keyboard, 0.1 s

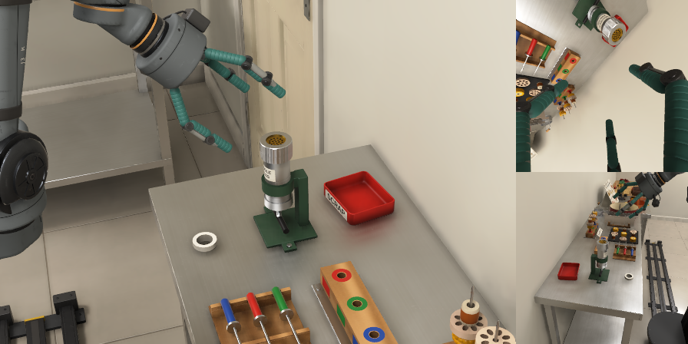R -42 700 1187, 70 71 9, -13 1 99, 128. Camera 1031, -3 57 82, 100 5 0

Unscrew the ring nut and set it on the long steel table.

> d3 f2 w10 i8 e8 j2
